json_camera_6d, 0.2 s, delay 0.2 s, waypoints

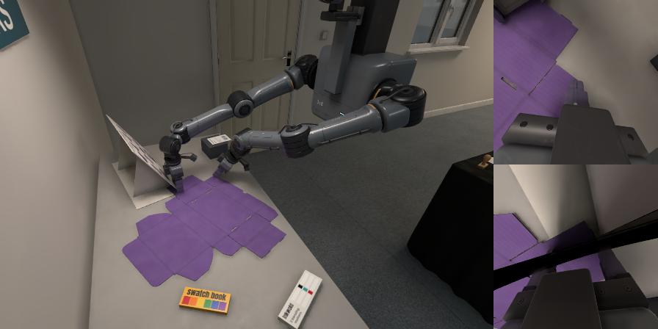R -312 92 1196, 0 82 58, -47 -51 72, 72. L -147 47 1273, -60 59 54, 24 -51 82, 0. Base. Camera 760, 2 -84 -55
{"right": {"position": [-0.312, 0.092, 1.196], "rotation": [-0.884, 0.269, -0.382, -0.467, -0.510, 0.722], "gripper": 0.072}, "left": {"position": [-0.147, 0.047, 1.273], "rotation": [-0.766, -0.621, -0.165, 0.240, -0.514, 0.823], "gripper": 0.000}, "base": [0.000, 0.000, 0.000]}

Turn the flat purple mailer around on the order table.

{"right": {"position": [-0.307, 0.095, 1.198], "rotation": [-0.876, 0.254, -0.410, -0.482, -0.487, 0.728], "gripper": 0.048}, "left": {"position": [-0.144, 0.046, 1.270], "rotation": [-0.796, -0.591, -0.128, 0.254, -0.520, 0.815], "gripper": 0.005}, "base": [0.000, 0.000, 0.000]}
